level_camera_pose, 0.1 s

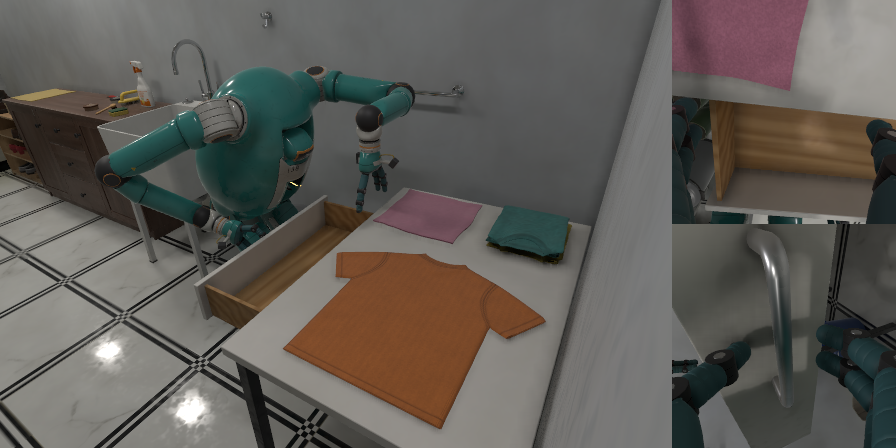R -275 719 1127, 89 35 -29, -30 93 21, 50, tips 0 -34 145, 12 33 146, -12 33 146. L 70 548 1100, 0 100 0, -50 0 -86, 126, tips 0 75 145, 12 -74 147, -12 -74 147. Base. Camera 1408, -3 50 87, 100 6 0
R431680532589535471470593521050t500500500i500500500m500500500 L518637525500600500450500414126t500500500i500500500m500500500 B500500500

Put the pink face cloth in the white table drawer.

R430679532589535471470593521050
